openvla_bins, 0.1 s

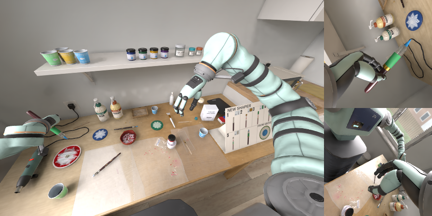R 84 7 370, -2 75 66, -87 32 -39, 33, tips 13 16 104, 20 62 105, 5 62 105. L -517 69 482, -85 18 49, -31 59 -75, 10, tips 13 -26 106, 18 -50 103, 4 -48 101. Base. Camera 674, 2 -75 -66

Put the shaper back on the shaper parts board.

128 128 128 128 128 128 103 128 128 128 128 128 128 128 128 128 143 120 120 144 143 109 0 128 128 128 128 128 128 128 128 128 128 128 128
